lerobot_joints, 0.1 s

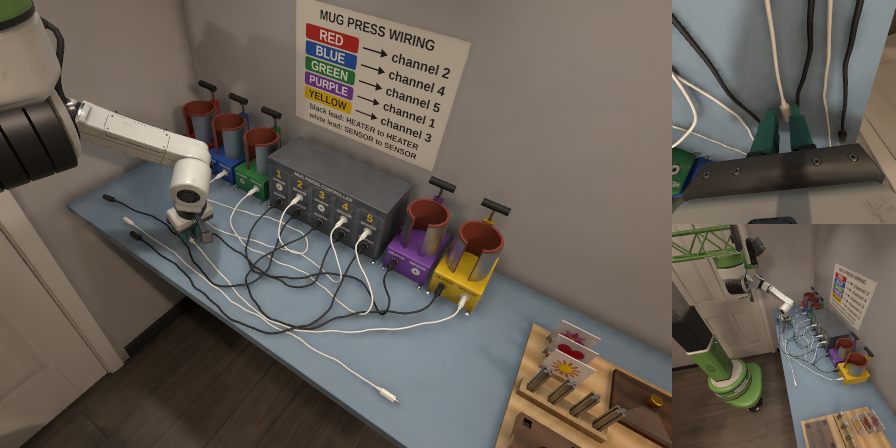R joints -78 76 127 111 -44 -75 -131, 621 203 20, 6 34 -94, -99 17 0, 19. Torso joints 527. Base. Camera 228 -443 736, 63 36 -69, 55 -83 8
{"j1.pos": -78.5, "j2.pos": 75.7, "j3.pos": 126.8, "j4.pos": 110.6, "j5.pos": -43.7, "j6.pos": -75.1, "j7.pos": -130.6, "grip.pos": 20, "t1.pos": 526.8, "forward.pos": 0.0, "left.pos": 0.0, "turn_left.pos": 0.0}

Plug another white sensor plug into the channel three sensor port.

{"j1.pos": -78.2, "j2.pos": 75.2, "j3.pos": 126.8, "j4.pos": 109.9, "j5.pos": -43.5, "j6.pos": -74.9, "j7.pos": -130.5, "grip.pos": 20, "t1.pos": 526.7, "forward.pos": 0.0, "left.pos": 0.0, "turn_left.pos": 0.0}
